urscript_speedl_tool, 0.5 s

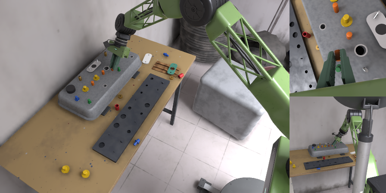R -169 819 855, -33 83 -44, -76 4 64, 13. Camera 933, 0 77 63, 100 0 0

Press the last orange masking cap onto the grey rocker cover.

speedl(in_tool([-0.026, 0.037, -0.041, 0.04, -1.14, 0.17]), a=5)
rq_move(254)
